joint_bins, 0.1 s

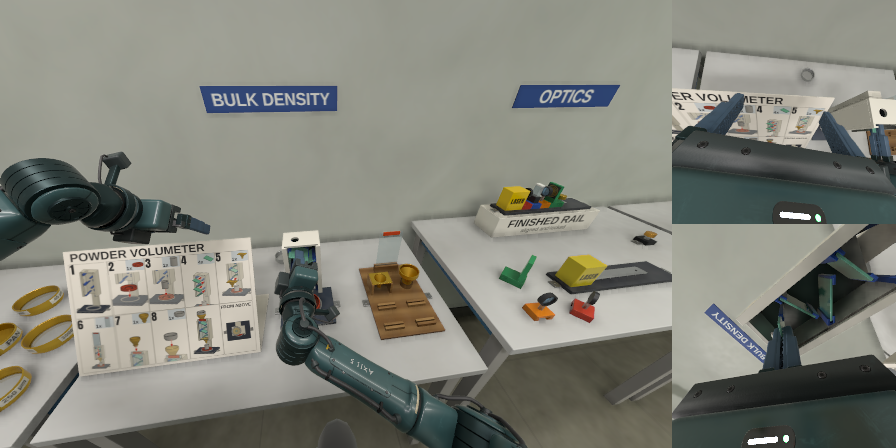R joints 30 -2 -62 93 -54 -62 4, 535 94 242, 99 14 0, -6 41 -91, 1. L joints 52 70 -34 121 60 -80 -140, 507 336 344, 70 0 -72, -2 -100 -1, 106. Torso joints 378. Base. Camera 118 0 606, 84 0 -54, 0 -100 0

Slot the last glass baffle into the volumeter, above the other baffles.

130 127 129 125 129 130 129 1 128 128 128 128 128 128 128 246 128 128 128 128
